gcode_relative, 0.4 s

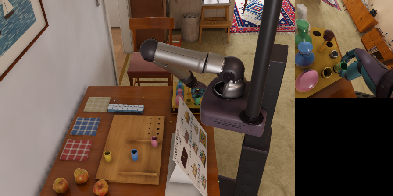R 269 -295 100, 0 0 -100, -47 -88 0, 27, tips 15 26 124, 23 67 125, 6 68 125, -10 43 56, -22 42 51. Base. Camera -72 1106 1200, 34 -72 -61, -92 -38 -7

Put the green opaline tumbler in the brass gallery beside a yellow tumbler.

G91 G1 X0.2 Y-0.3 Z-8.8 A0.0 B0.0 C0.0 S11.7
